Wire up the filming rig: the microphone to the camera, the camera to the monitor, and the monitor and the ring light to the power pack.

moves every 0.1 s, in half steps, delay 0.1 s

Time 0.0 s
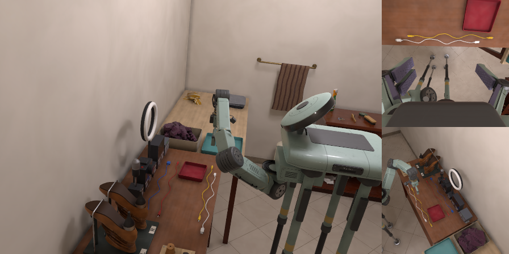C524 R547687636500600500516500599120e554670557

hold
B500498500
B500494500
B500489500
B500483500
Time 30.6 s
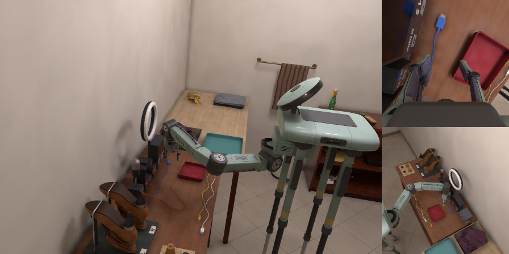C524 R489750691507598518598490515060e547711618

R491512572504540512500e481506548
R494508547503524508500e491502529
R496504522502512505500e494504515
Re499502502
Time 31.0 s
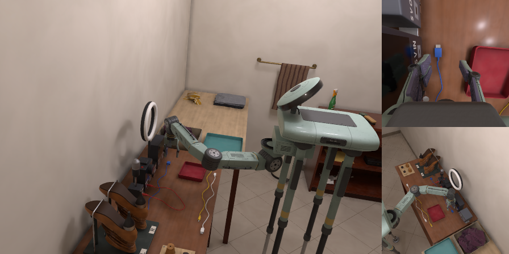C524 R487753707504598519599499483060e543712629

hold
R501500498
hold
hold
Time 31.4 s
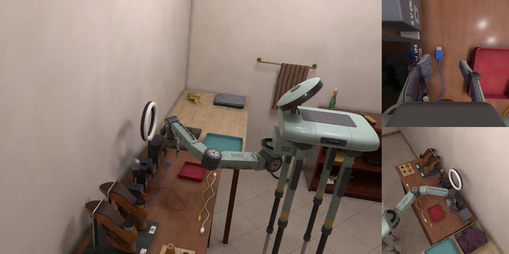C524 R487753708503598519598500482060e543712629

R500514500
R498530499501498498500
R498550499
R498562499500498500500
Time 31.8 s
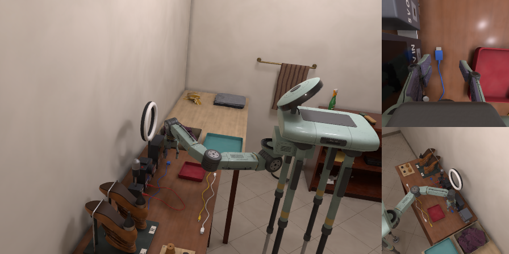C524 R487757707504598519599500483060e543714629

R498558499e500524494
R498542499500498500500
R500526500
R500516500
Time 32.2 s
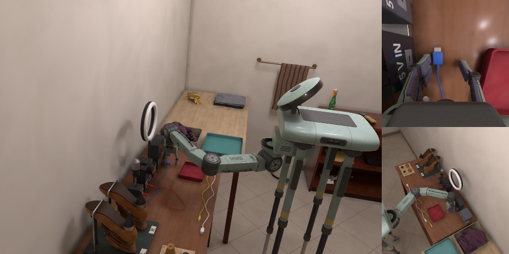C524 R486768707503598519599500484060e543720628

hold
hold
hold
R500502500500500500460
R500502500500500500460
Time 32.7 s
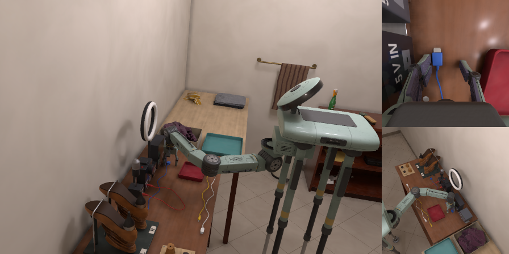C524 R486769707503598519599500484060e543721628

R501502498500500500460
R503502499499500497460
R503504499499500497460
R502504501501500498461
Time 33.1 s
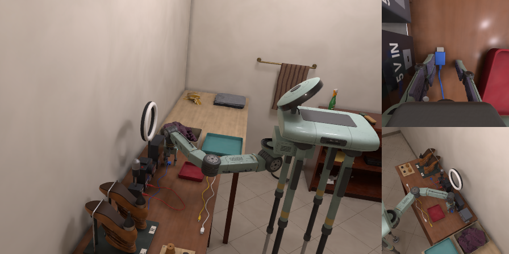C524 R486769707502598519599501484039e543721627

hold
hold
hold
hold
